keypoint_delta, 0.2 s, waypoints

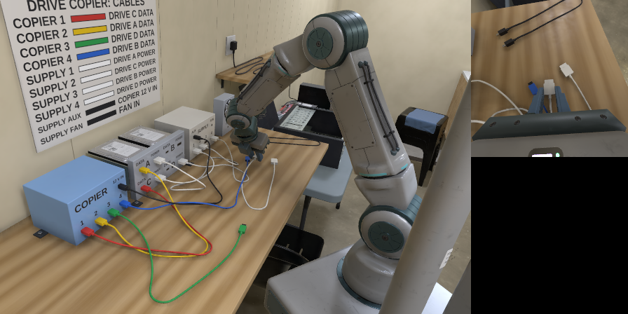R 97 512 984, 29 83 48, 86 -1 -51, 22. Base. Camera 548, 3 47 88, 100 -6 0

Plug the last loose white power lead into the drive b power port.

R506480496501498496466498523 B500500500
